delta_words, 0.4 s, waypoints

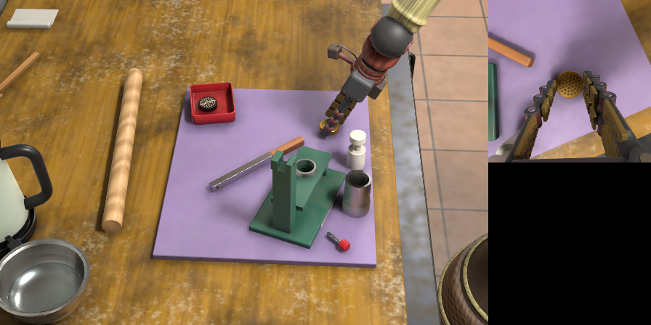R 163 1178 1372, -36 92 17, 43 0 90, 43. Camera 1224, -2 69 73, 100 3 0

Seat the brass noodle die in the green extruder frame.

R left 3 up 27 near 9 ccw 1 close 11
